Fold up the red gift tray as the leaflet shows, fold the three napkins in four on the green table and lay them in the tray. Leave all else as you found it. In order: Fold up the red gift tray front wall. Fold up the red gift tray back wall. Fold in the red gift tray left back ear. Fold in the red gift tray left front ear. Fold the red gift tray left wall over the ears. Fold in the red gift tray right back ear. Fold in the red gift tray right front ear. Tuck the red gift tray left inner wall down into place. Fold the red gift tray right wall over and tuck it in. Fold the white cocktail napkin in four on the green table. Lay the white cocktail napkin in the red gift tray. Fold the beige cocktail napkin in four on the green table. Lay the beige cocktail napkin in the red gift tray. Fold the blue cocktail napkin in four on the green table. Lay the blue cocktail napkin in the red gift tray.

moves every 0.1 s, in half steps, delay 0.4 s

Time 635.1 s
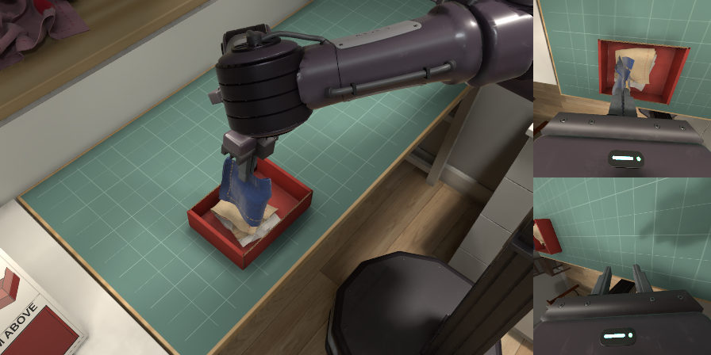C552 R602719514464585460556553563039e683629504 L491705405489599487566517574003e500597352

hold
hold
hold
hold
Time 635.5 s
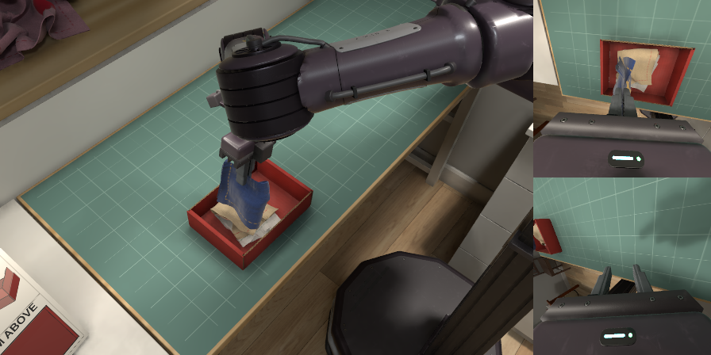C552 R602719514464585460556553563039e683629504 L491706405488598487566517573003e500597352

L503500499
hold
hold
hold
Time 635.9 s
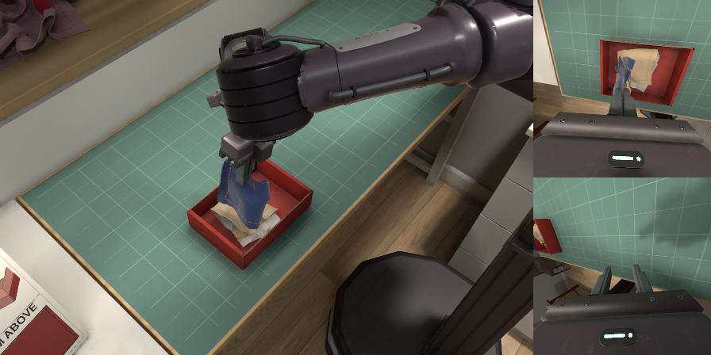C552 R602719514464585460556553563039e683629504 L491706405488598487566517573003e500597352

hold
L502502501496500503500
L504504505494500506500
L508510506491500509500
L509514509488500509500
